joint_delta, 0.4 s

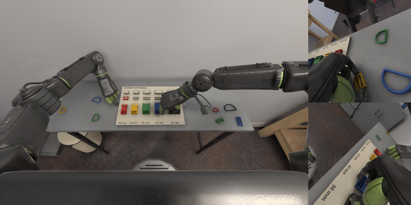R joints 90 43 -115 113 105 -35 -45, 366 -65 55, 5 2 -100, -18 98 1, 21, tips 15 22 124, 16 72 125, 6 44 74, -9 40 66, -21 39 59. L joints 62 29 -69 51 95 -105 -130, 475 242 -4, -1 -1 -100, 88 48 -1, 17, tips 17 -24 106, 17 -68 108, 6 -44 69, -10 -40 61, -21 -40 55. Torso joints 416. Base. Head 0 57. Camera 93 0 571, 54 0 -84, 0 -100 0

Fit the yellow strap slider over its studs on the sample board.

R481677530432686279167499t500500500i500500500m500500500r500500499l500500500 L508509505522508487518496t500499499i500504499m500500496r500499497l500499497 T498 B500500500
